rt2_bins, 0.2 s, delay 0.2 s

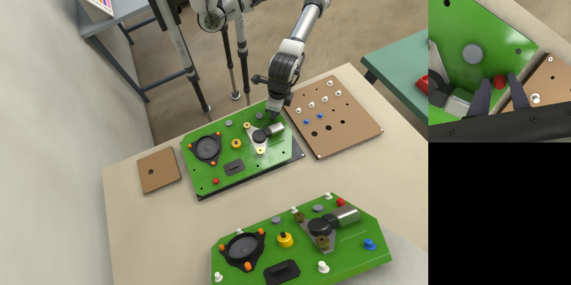R 635 59 48, 0 -1 -100, -69 73 0, 29. Base. Camera 964 -179 705, -44 -2 -90, 37 91 -20

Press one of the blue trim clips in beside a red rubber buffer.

0 142 148 136 128 128 128 189 128 128 128
